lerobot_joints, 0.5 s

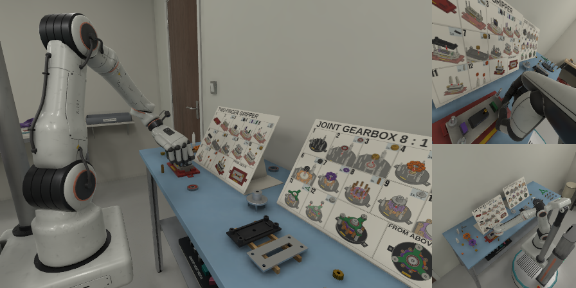R joints -55 11 116 -66 84 115, 449 282 34, 17 4 -98, 49 -87 4, 0, tips 25 50 155, 26 79 157, 9 62 95, -14 59 84, -31 58 76. Torso joints 417. Base. Camera 163 -618 387, 43 86 -26, 89 -45 -1
{"j1.pos": -55.1, "j2.pos": 11.0, "j3.pos": 115.8, "j4.pos": -66.1, "j5.pos": 83.8, "j6.pos": 115.5, "grip.pos": 0, "thumb_x.pos": 24.8, "thumb_y.pos": 49.5, "thumb_z.pos": 154.9, "index_x.pos": 26.2, "index_y.pos": 79.1, "index_z.pos": 156.9, "middle_x.pos": 8.7, "middle_y.pos": 62.3, "middle_z.pos": 94.8, "ring_x.pos": -14.0, "ring_y.pos": 59.4, "ring_z.pos": 84.5, "little_x.pos": -30.7, "little_y.pos": 57.6, "little_z.pos": 76.2, "t1.pos": 417.5, "forward.pos": 0.0, "left.pos": 0.0, "turn_left.pos": 0.0}

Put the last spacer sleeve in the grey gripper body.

{"j1.pos": -55.1, "j2.pos": 11.3, "j3.pos": 116.1, "j4.pos": -66.1, "j5.pos": 83.3, "j6.pos": 116.0, "grip.pos": 0, "thumb_x.pos": 24.9, "thumb_y.pos": 52.4, "thumb_z.pos": 152.9, "index_x.pos": 27.0, "index_y.pos": 74.8, "index_z.pos": 155.2, "middle_x.pos": 8.7, "middle_y.pos": 62.3, "middle_z.pos": 93.8, "ring_x.pos": -14.0, "ring_y.pos": 59.4, "ring_z.pos": 83.5, "little_x.pos": -29.6, "little_y.pos": 57.8, "little_z.pos": 76.8, "t1.pos": 417.5, "forward.pos": 0.0, "left.pos": -0.1, "turn_left.pos": 0.0}
